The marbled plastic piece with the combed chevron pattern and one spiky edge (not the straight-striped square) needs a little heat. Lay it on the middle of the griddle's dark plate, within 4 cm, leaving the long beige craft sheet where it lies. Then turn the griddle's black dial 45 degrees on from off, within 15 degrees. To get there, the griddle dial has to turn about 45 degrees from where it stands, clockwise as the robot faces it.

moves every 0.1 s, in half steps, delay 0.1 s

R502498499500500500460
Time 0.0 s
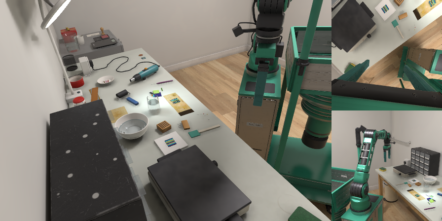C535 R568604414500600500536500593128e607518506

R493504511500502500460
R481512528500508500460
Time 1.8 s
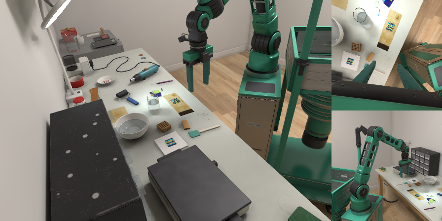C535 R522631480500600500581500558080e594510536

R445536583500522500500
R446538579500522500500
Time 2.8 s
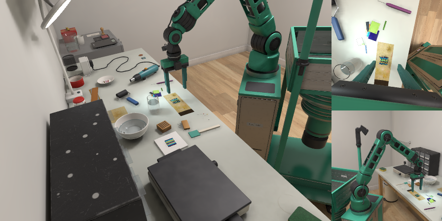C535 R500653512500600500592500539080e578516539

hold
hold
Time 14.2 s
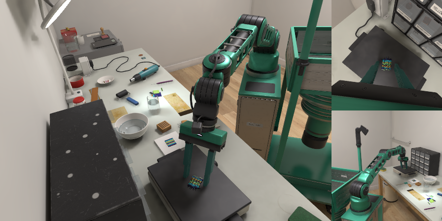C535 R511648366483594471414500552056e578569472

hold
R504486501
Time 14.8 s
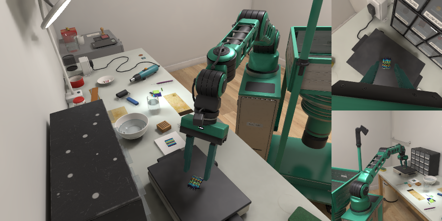C535 R512642367480594471416499554056e579565473

R573492563512532528500
R561520562514532528500
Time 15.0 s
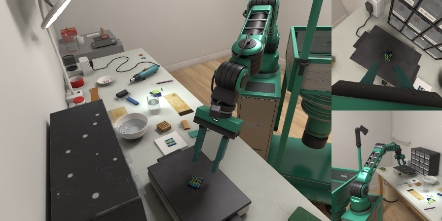C535 R521640375466592479425487565056e593551475

R566520559514530528500
R564524559512530526500
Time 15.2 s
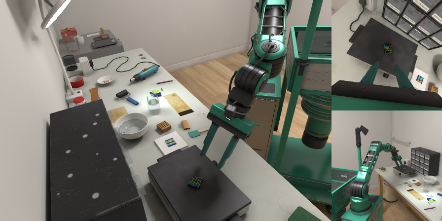C535 R527642381456589487433478571056e603548474

R561532556510530525500
R551534545511528523500
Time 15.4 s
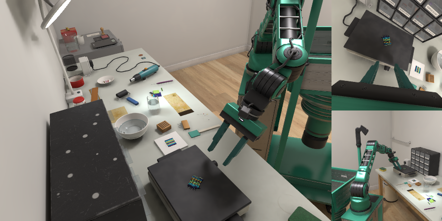C535 R534645387448585494443470577056e612547472

R530534530510520519500
R513526515505514512500
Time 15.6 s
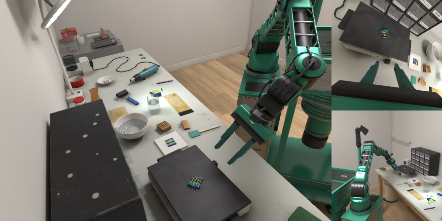C535 R537648390443582500450466579056e615549471

hold
hold
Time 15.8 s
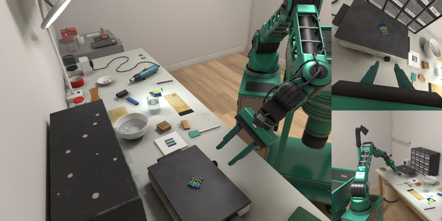C535 R538651391441580503454463581056e618552468

R502500500
hold
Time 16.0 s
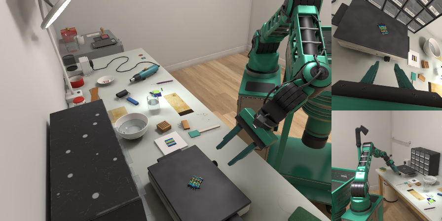C535 R538651391440580504455463581056e619553468

hold
hold
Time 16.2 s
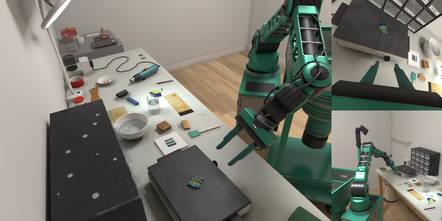C535 R538651391440580504455463581056e619553468

hold
hold
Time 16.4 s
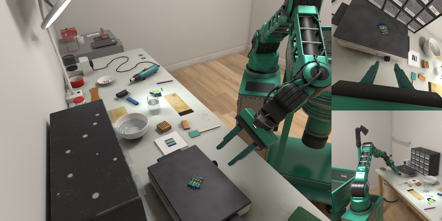C535 R538651391441580504455463581056e619553468

R500500498
hold
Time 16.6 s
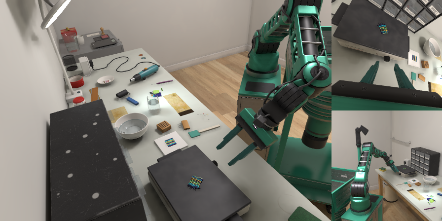C535 R538651391441580504455463581056e619553468

hold
hold
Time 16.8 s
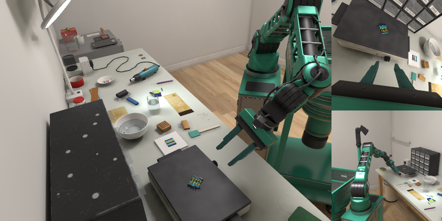C535 R538651391441580504455463581056e619553467

R490514500500500500489
R480528499
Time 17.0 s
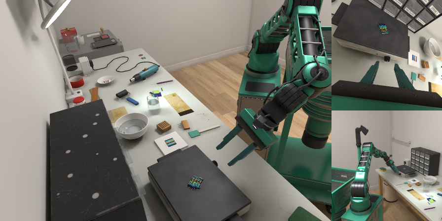C535 R537651391441580503455463581056e619553467

R471538501
R471538499
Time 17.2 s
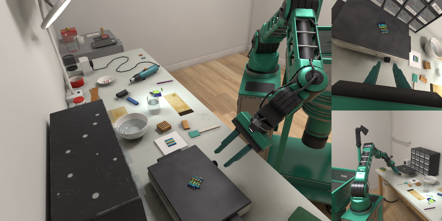C535 R535655391441580504455463581045e617554467

R475534500
R482522500
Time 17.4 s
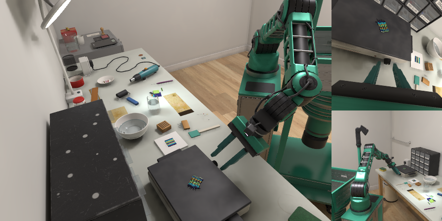C535 R531659391441580504455463581045e615557466

R492510500
hold
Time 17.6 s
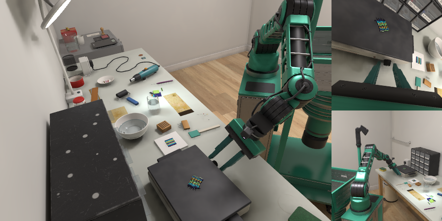C535 R530661391441580504455463581045e613558465

hold
R502498499500500500475
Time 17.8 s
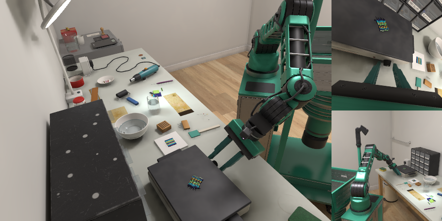C535 R530661391441580504455463581045e613558465

hold
hold
